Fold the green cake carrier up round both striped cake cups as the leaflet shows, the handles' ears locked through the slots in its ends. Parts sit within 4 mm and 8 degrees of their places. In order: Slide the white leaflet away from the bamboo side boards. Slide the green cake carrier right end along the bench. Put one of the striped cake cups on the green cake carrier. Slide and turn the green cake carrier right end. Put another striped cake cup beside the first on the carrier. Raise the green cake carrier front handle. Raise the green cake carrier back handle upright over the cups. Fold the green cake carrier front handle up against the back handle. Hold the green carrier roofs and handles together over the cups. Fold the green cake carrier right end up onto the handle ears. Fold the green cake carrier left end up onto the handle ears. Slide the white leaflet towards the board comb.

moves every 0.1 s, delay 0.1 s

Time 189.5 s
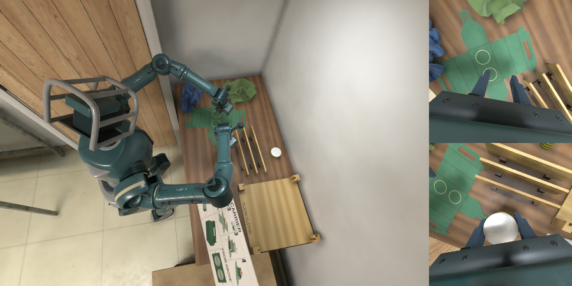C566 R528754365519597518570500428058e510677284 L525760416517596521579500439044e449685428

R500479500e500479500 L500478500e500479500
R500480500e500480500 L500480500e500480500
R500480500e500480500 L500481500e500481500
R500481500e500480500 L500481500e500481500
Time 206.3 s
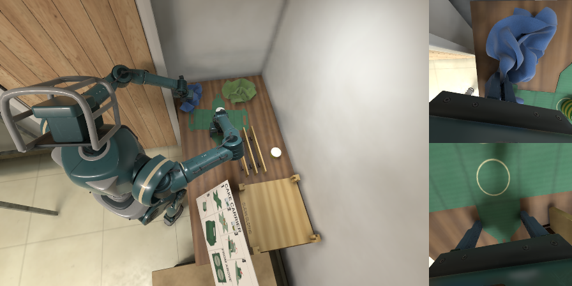C566 R518795394500600500600500508084e526698332 L467783451503596528600500490005e401695419

L500493499
hold
hold
hold
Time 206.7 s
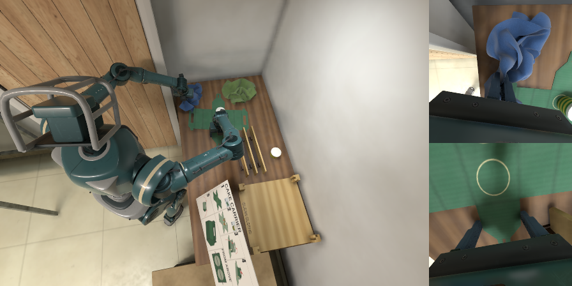C566 R518795394500600500600500507084e526698332 L467780451503596528600500490005e400693420

hold
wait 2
L500515499
L500529499
L500533498
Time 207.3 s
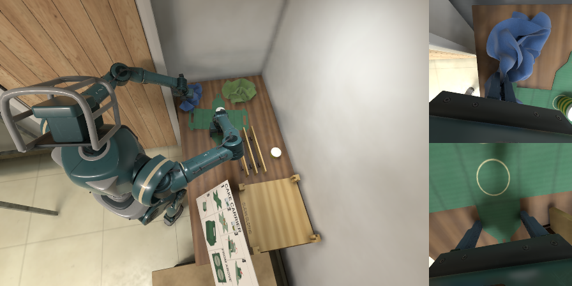C566 R518795394500600500600500507084e526698332 L467784450502596527600500490005e402698418

L500525499
R499499500 L499514499
R499499500501500501500
R500499500501500502500
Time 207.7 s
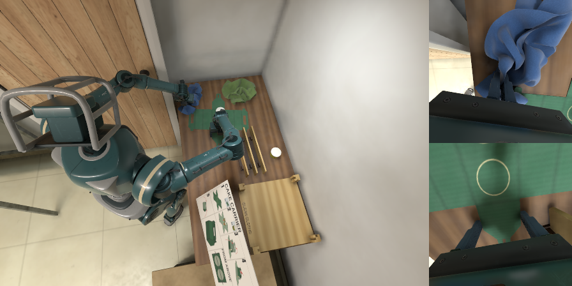C566 R517794394500600500600500507084e526698332 L467793450503596528600500490005e403702417

R500499500500500502500
hold
R500500500 L500501500
hold
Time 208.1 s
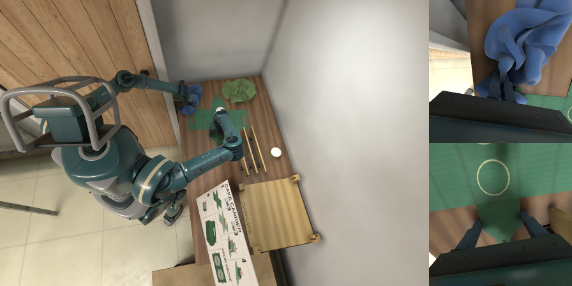C566 R518794394498600500600502507084e527698332 L467793450503596528600500490005e403702417

hold
hold
R500500500500500500513
hold
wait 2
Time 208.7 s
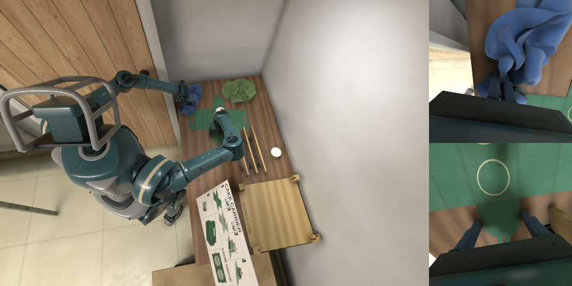C566 R518794394498600500600502507097e527698332 L467793450503596528600500490005e403703417

R500500500500501500500
R501502502500504499500
R502504503500507498500e497499506
R501504502500506498500
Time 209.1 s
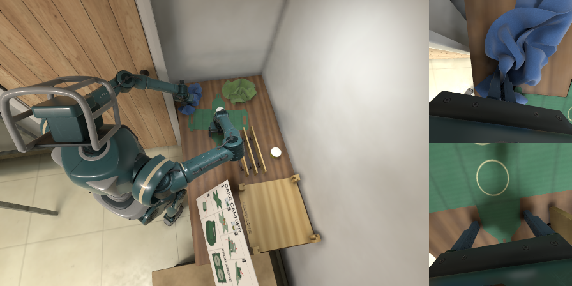C566 R518794395499600500600501503097e526698333 L467793450503596528600500490005e403703417

R500504500
R500504500500500500477
hold
hold
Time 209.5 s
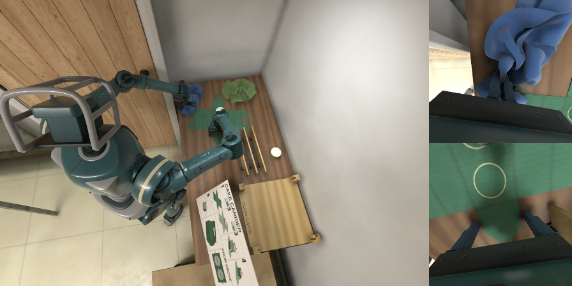C566 R518795395500600501600500500094e526698333 L467793450503596528600500490005e403703417

hold
hold
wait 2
R502502499499500501500
R502500499500500502500
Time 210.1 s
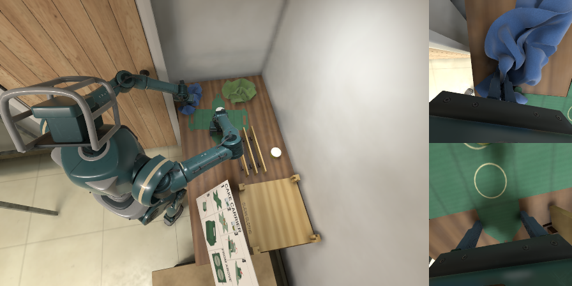C566 R518795395499600500600501500083e526698333 L467793450503596528600500490005e403703417

R501500499500501503500
R501499499500501504500
R500499499500500504500
R500499500500500504500
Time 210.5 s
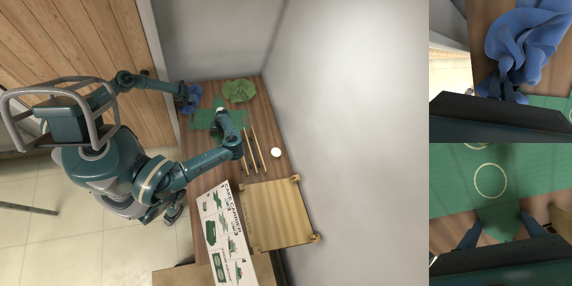C566 R518794395495600501600505500083e526698332 L467793450503596528600500490005e403703417

hold
R500500500
hold
hold
L500500500500500500535
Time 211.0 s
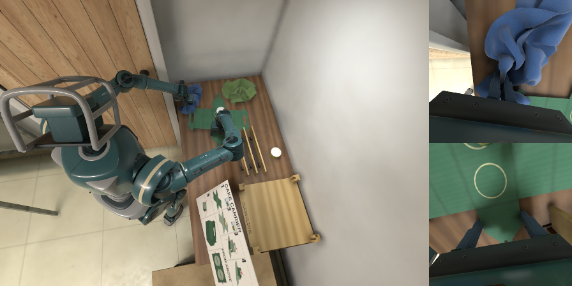C566 R518794395493600500600507500083e527699332 L467793450503596528600500490005e403703417

hold
hold
hold
hold
